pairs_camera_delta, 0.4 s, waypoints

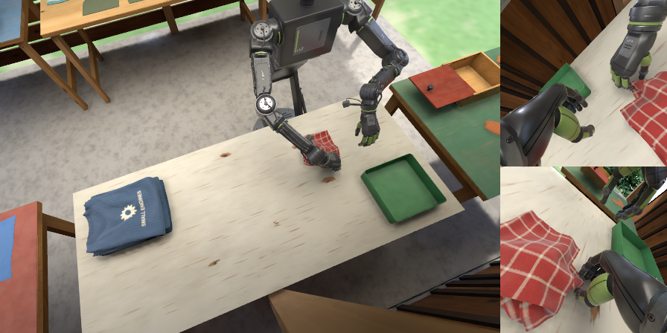R 375 -7 1220, 4 42 91, 95 -29 10, 25, tips 15 27 124, 21 67 125, 4 67 125, -12 68 121, -28 70 109. L 508 -129 1155, 5 43 90, -18 -88 44, 38, tips 15 -20 125, 21 -73 126, 4 -73 125, -12 -73 122, -27 -76 109. Base. Camera 1138, -4 -43 -90

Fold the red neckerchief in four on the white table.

R: position x=+0 y=+0 z=-1 rotation rx=-0.2 ry=+0.1 rz=+0.2 grip=-1 thumb thumb_x=+0 thumb_y=+0 thumb_z=+0 index index_x=+0 index_y=+0 index_z=+0 middle middle_x=+0 middle_y=+1 middle_z=+0 ring ring_x=+0 ring_y=+1 ring_z=+0 little little_x=+0 little_y=+0 little_z=+0 | L: position x=+0 y=+0 z=+0 grip=+1 thumb thumb_x=+0 thumb_y=+0 thumb_z=+0 index index_x=+0 index_y=-1 index_z=+0 middle middle_x=+0 middle_y=+0 middle_z=+0 ring ring_x=+0 ring_y=+1 ring_z=+0 little little_x=+0 little_y=+1 little_z=+0 | base forward=+0 left=+0 turn_left=+0.0
